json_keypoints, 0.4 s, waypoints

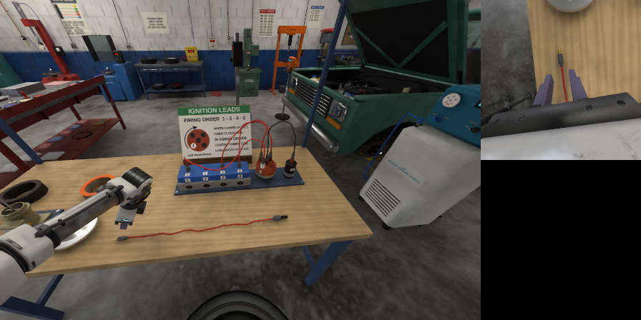R 591 399 122, -3 50 -87, 99 16 6, 30. Base. Camera 256 -3 653, 79 -3 -62, -4 -100 0
{"arm": {"points": [595.3, 339.1, 226.1, 567.0, 395.0, 120.8, 615.8, 403.0, 123.6]}, "base": [0.0, 0.0, 0.000]}

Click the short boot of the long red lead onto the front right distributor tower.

{"arm": {"points": [593.6, 386.3, 116.7, 562.3, 451.0, 17.5, 611.6, 455.9, 17.4]}, "base": [0.0, -0.1, 0.000]}
